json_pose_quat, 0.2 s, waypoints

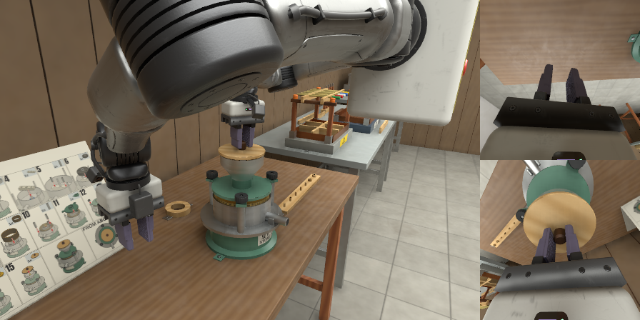R 336 140 280, 1 2 -100, 47 88 2, 21. L 343 481 189, 0 0 -100, -23 -97 0, 26. Base. Camera -71 789 505, 50 -79 -34, -84 -54 1
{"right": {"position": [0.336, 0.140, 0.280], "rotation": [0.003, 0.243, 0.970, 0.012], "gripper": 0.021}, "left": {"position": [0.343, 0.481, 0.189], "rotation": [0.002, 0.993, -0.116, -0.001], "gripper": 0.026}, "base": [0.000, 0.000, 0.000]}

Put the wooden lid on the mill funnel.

{"right": {"position": [0.336, 0.139, 0.277], "gripper": 0.000}}
